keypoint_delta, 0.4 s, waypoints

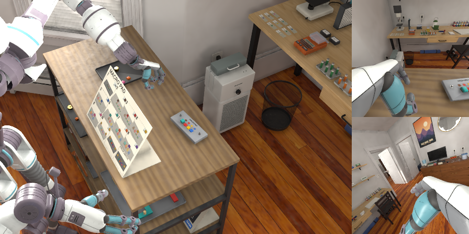R -139 1190 678, 60 58 55, 69 -4 -72, 119, tips 21 -14 152, 30 130 154, 6 130 155. L -61 1613 1602, 22 89 -40, -66 -17 -74, 15, tips 24 -33 133, 26 -83 135, 9 -54 93. Base. Camera 1702, 2 75 66, 100 -2 0

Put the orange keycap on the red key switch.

R501500499499500501499500500t500500500 L402503576465529568463520582m499499499 B500500500
